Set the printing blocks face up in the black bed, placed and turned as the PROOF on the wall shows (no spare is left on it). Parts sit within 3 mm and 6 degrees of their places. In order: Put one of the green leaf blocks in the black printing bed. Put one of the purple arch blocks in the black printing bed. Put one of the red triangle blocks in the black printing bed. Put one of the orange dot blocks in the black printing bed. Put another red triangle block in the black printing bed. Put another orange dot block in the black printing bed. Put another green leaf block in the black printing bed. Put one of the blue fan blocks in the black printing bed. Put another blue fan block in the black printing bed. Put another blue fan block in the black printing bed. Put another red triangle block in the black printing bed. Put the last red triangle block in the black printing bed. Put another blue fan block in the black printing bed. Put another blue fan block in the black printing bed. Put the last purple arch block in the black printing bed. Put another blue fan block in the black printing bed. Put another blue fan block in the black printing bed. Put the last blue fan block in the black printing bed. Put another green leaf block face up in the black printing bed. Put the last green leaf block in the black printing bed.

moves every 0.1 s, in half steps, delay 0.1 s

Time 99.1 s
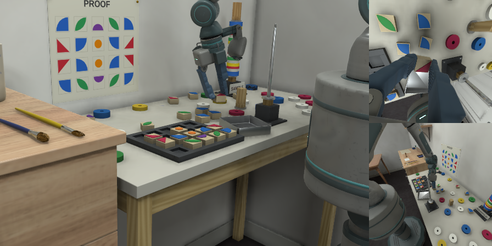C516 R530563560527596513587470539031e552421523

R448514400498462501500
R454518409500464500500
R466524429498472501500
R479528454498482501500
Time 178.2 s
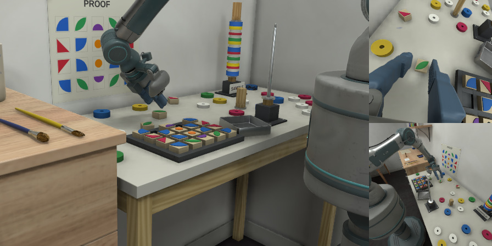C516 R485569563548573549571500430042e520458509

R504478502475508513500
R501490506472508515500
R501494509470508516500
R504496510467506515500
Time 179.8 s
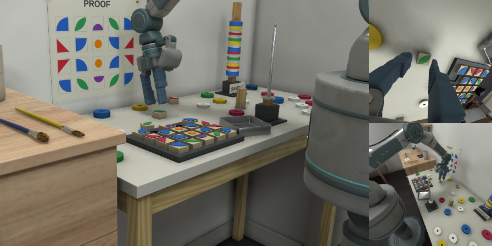C516 R484572565520596480569471433042e534454534

hold
hold
R506512494
R508524490502498499500
R510532489
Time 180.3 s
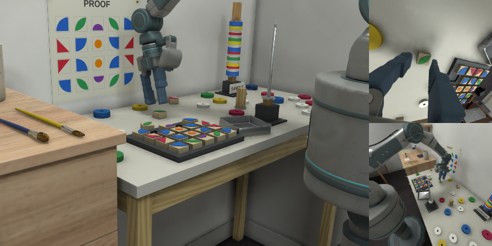C516 R485573565520596480569471433042e534454534

R509526492
R507518496
R503508498
hold
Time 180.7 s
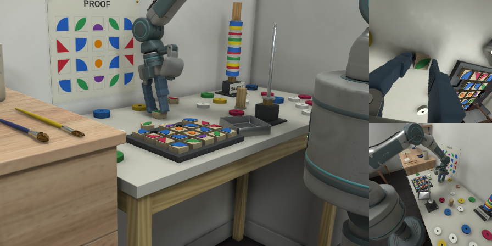C516 R486579563521596480569471434042e533457534

R503498498
R503496498500500500460
R502496499500500500460
R500498500500500500460
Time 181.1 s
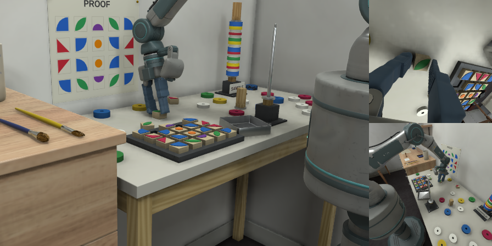C516 R486579563521596480569471434042e533457534

R502498499500500500464
hold
hold
R502494499
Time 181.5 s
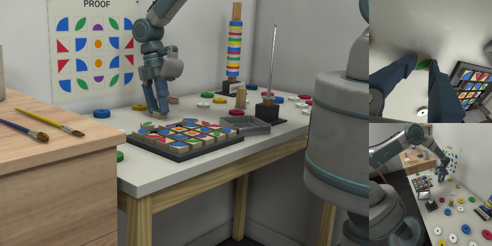C516 R486579563521596480569471434031e533457534

R502476499
R503454498
R505430490
R512424474
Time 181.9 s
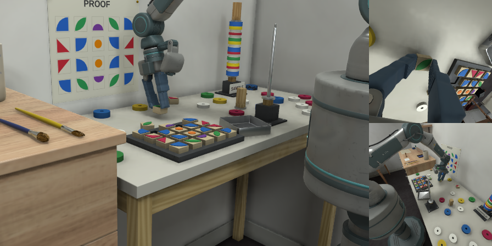C516 R486574563521596480569471434031e534454533

R523440446
R535468420500502500500
R542488400
R545496393497502499500
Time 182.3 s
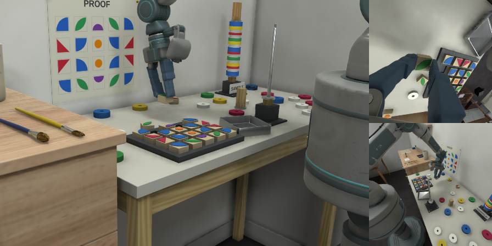C516 R492564551521596481569472433031e537440527

R544504396497502499500
R541512407
R530526435499502498500
R519534465
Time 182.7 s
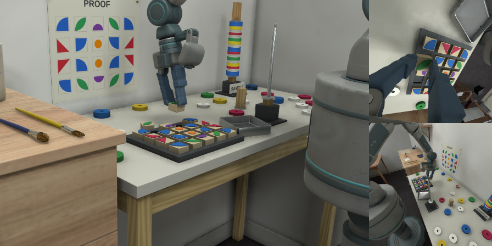C516 R500566530520596480568472432031e539430517

R507526489
hold
R502496499
hold
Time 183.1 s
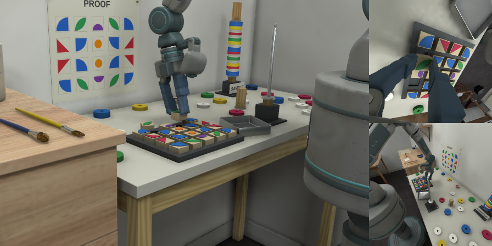C516 R501570528521596480567471432031e537432516

hold
hold
R503512501
R503526501499502503500
R503532501
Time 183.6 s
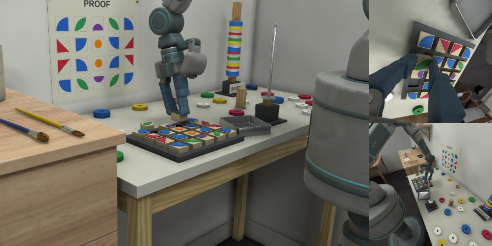C516 R501572528521596480567471432031e537433516

R503524501
R503516501
R503512501
hold
